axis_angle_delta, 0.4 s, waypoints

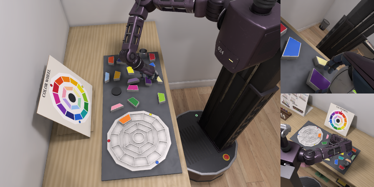R 337 -236 45, 0 0 -100, -93 36 0, 44, tips 12 11 105, 20 68 105, 6 68 105, -8 34 56, -18 33 50. Base. Camera 661 407 893, -23 -54 -81, -91 41 -2

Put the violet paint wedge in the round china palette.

position: -0.1 -0.2 -1.8; rotation: -0.46 0.39 -0.80 0.1; gripper: 4.4; thumb: 0.0 0.0 0.0; index: 0.0 0.1 0.0; middle: 0.0 0.1 0.0; ring: 0.0 0.0 0.0; little: 0.0 0.0 0.0
base: 0.0 0.0 0.0
